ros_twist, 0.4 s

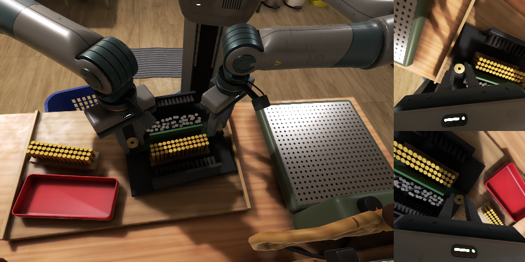R 612 -214 69, 0 0 -100, 63 -78 0, 31. L 542 6 69, 0 0 -100, 72 -70 0, 30. Base. Camera 886 -91 590, -53 7 -85, -3 99 10

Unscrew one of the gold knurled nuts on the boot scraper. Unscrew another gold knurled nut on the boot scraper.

right_twist: {linear: {x: 0.000, y: 0.000, z: 0.000}, angular: {x: 0.00, y: 0.00, z: 0.00}}
right_gripper: {position: 0.001}
left_twist: {linear: {x: 0.002, y: -0.001, z: 0.000}, angular: {x: 0.01, y: 0.00, z: 0.01}}
left_gripper: {position: 0.001}
cmd_vel: {linear: {x: 0.000, y: 0.000}, angular: {z: 0.000}}
